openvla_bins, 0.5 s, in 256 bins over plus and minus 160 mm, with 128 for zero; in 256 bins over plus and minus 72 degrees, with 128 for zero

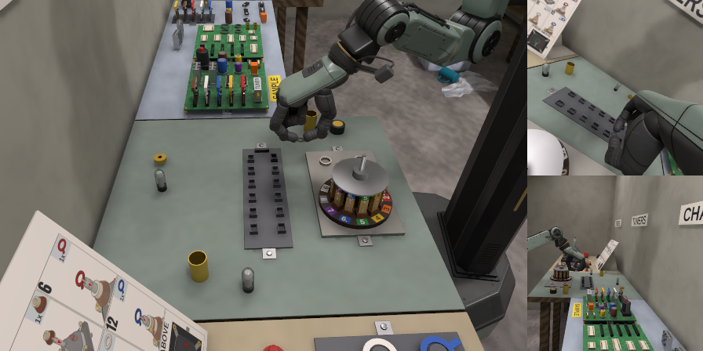R 69 -68 813, -4 80 59, -100 0 -6, 2, tips 22 40 129, 24 69 131, 8 53 79, -13 51 71. Camera 572, 1 -75 -66

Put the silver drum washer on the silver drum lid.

195 140 59 118 129 128 0 128 130 127 128 127 127 128 129 126 128 129 126
